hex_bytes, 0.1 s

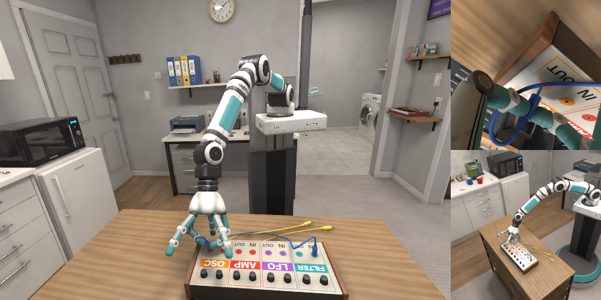R -82 431 453, -7 87 -48, 93 -12 -35, 77, tips 0 -7 129, 112 -36 129, 5 14 134, -69 95 130, -110 -36 130. Base. Camera 505, -2 33 95, 100 7 0

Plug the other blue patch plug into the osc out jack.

8097FF8118008008009CD800800800800800800800800800800800800800800800800800800
